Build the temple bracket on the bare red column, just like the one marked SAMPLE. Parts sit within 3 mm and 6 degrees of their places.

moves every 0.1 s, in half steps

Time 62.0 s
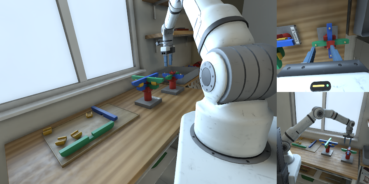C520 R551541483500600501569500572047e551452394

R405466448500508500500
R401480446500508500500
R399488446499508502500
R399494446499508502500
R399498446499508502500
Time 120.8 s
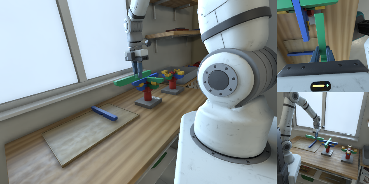C520 R500537410499600500574500433019e536422344

R579478580
R578480582
R579484584
R578486586
R576488587
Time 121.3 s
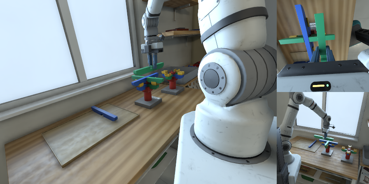C520 R521532432499600500574500433019e541425354

R573492588
R572494590
R571496592
R570498591
R567502592
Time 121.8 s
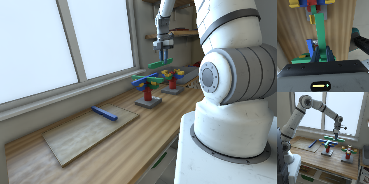C520 R539531456499600499574500433019e547432370

R564506593
R564510593
R563516592
R561522592503500499500
R554532587
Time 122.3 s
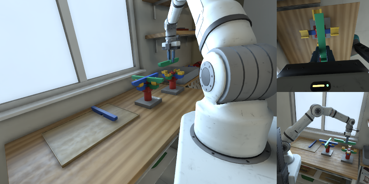C520 R556535481500600500574500433019e553448390

R547540577
R534546558
R521546537
R510536517
R504524506
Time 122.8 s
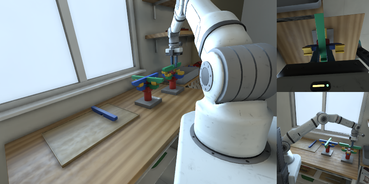C520 R563546492500600500574500433019e557463402

R500510500
hold
R498500499
hold
R500500500
hold
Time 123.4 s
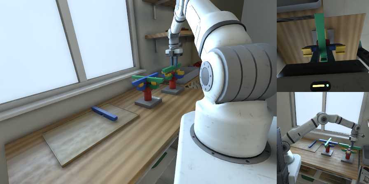C520 R563547492500600501574501433019e557463402

R500500500
R500504500
R500508500
R501510498
R501510498
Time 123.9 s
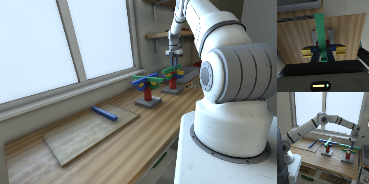C520 R563549492500600500574500433019e557464402

R500508500
R500508500
R500508500
R500508500
R500508500
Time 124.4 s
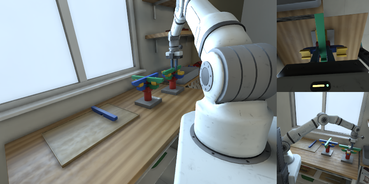C520 R563551492500600501574501433019e557464403

R500506500
hold
R500502500
hold
hold
R500502500500500500510
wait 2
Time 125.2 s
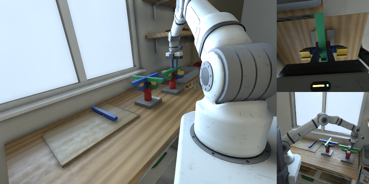C520 R563552492499600500574500433022e557465403

hold
hold
hold
R500492500
R500480500
R497468497
